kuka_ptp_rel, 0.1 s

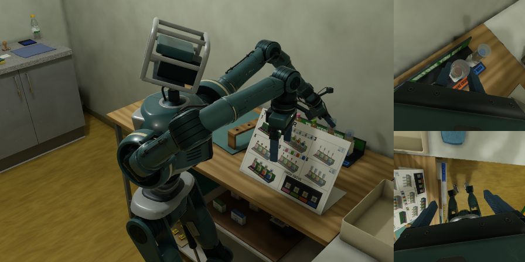R joints 134 18 -102 84 -49 97 -116, 413 -50 446, 0 0 -100, 0 -100 0, 110. L joints -39 130 -37 81 -108 -19 -104, 428 694 155, 59 25 -76, 39 -92 -1, 38. Torso joints 442. Base. Camera 691 -1011 1073, -43 75 -50, 88 48 -4

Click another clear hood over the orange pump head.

L: PTP_REL {A1 0.31, A2 -0.84, A3 0.47, A4 -0.03, A5 0.25, A6 0.42, A7 -0.98}
L: GRIP(26.7)
